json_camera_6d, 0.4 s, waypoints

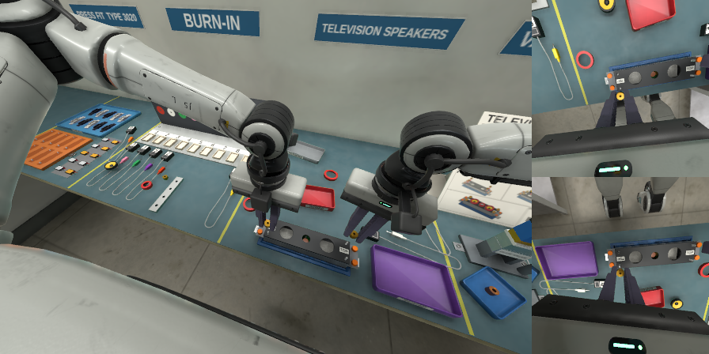R 206 131 412, 0 67 74, -84 -40 36, 17. L 5 111 430, 1 67 74, 93 26 -24, 17. Base. Camera 498, 0 -68 -74
{"right": {"position": [0.206, 0.131, 0.412], "rotation": [-0.540, 0.623, -0.566, -0.842, -0.399, 0.363], "gripper": 0.017}, "left": {"position": [0.005, 0.111, 0.430], "rotation": [0.358, -0.693, 0.625, 0.934, 0.263, -0.244], "gripper": 0.017}, "base": [0.000, 0.000, 0.000]}

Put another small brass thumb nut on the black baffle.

{"right": {"position": [0.207, 0.131, 0.412], "rotation": [-0.540, 0.620, -0.569, -0.841, -0.401, 0.362], "gripper": 0.012}, "left": {"position": [0.006, 0.110, 0.431], "rotation": [0.359, -0.690, 0.629, 0.934, 0.264, -0.242], "gripper": 0.012}, "base": [0.002, 0.000, -0.003]}
